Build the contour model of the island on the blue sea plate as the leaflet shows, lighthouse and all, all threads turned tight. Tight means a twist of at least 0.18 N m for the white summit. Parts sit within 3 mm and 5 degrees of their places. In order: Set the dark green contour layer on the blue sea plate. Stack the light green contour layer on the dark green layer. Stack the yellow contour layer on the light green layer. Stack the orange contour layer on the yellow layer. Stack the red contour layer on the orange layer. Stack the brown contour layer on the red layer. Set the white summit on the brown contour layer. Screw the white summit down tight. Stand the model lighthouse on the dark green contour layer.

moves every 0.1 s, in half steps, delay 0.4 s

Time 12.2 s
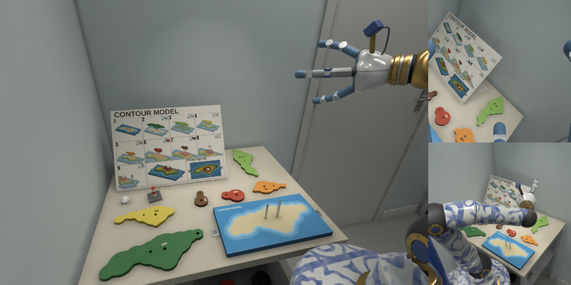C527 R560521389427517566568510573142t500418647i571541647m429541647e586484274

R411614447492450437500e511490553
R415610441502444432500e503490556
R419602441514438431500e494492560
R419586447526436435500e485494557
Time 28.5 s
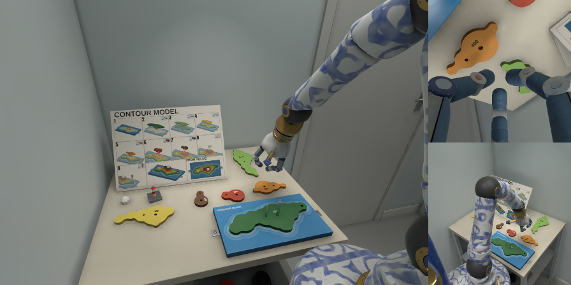C527 R544600410487592538455460580004t500490643i509505643m492505643e572487330

R493520590500552528500
R490526592498552530500
R489534589496550530500
R491538590492548528500
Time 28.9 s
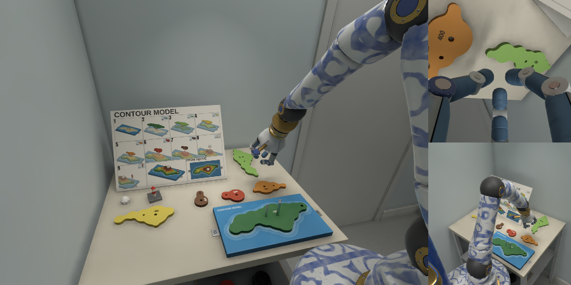C527 R543601425485588545487453587017t500483647i514508646m486508646e568492340

R491540580491544523500
R492538566491536519500
R493528544495526514500
R496520528498516508500
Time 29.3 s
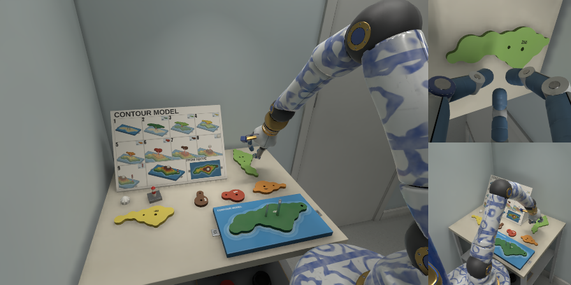C527 R541607444484586549530457585017t500483647i514508646m486508646e563503354

R499510514500508504500
hold
hold
hold
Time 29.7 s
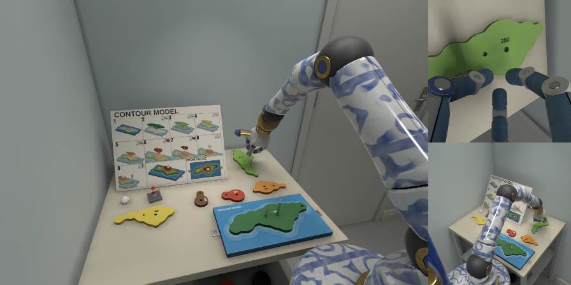C527 R540614456485587547554467578017t500483647i514508646m486508646e559512361

R486510507498498506500
R473522514495498512500
R471532516493498512500
R477534513495496510500
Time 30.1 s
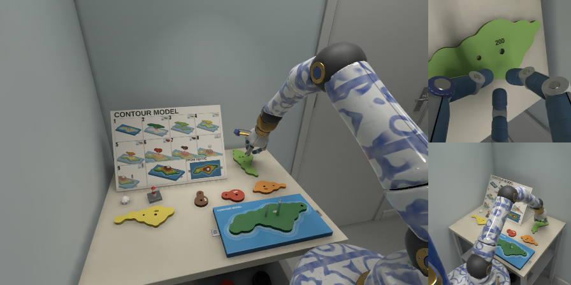C527 R540615458485587548556468576017t500483647i514508646m486508646e559513362

R486530505
R496522502
R498510500
R502506498
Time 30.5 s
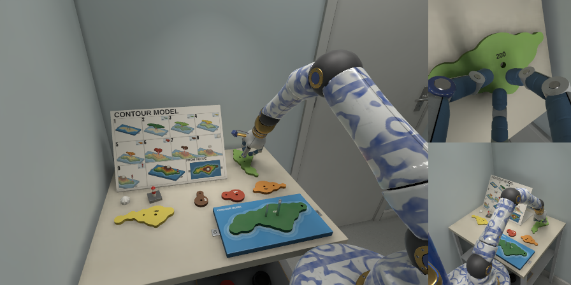C527 R535619460480587545557473578017t500483647i514508646m486508646e560517366

R514506495t500498501
R529506488t500497501
R543504481t500496502m498500501
R547504477m496500501
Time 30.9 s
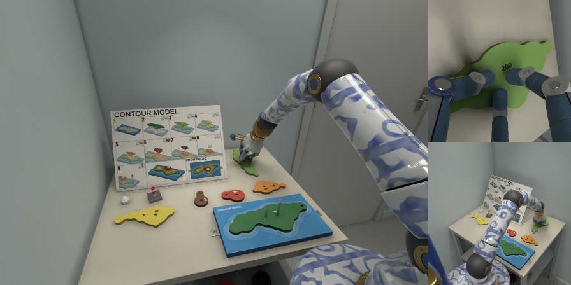C527 R533623461477587544556475579016t500485646i514508646m486509646e561521369

R552502475
R553504477t500497501m495500502
R551504477
R547504479m495501502
